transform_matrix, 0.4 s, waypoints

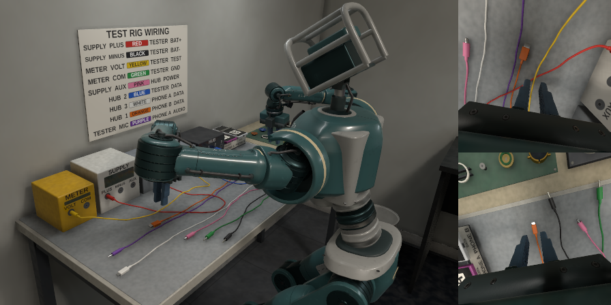R 376 -321 77, 0 -17 -99, -100 1 0, 23. L 414 286 49, 1 9 -100, 100 -1 1, 18. Base. Camera -303 977 611, 53 -76 -38, -81 -58 4
right matrix: -0.006 -1.000 0.003 0.376 -0.985 0.006 -0.171 -0.321 0.171 -0.004 -0.985 0.077; gripper: 0.023
left matrix: 0.011 1.000 0.010 0.414 0.996 -0.012 0.094 0.286 0.094 0.009 -0.996 0.049; gripper: 0.018
base: 0.000 0.000 0.000

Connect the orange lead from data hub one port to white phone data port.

right matrix: -0.006 -1.000 0.003 0.377 -0.985 0.006 -0.171 -0.321 0.171 -0.004 -0.985 0.073
left matrix: 0.088 0.996 0.019 0.383 0.983 -0.090 0.161 0.333 0.162 0.004 -0.987 0.073; gripper: 0.027
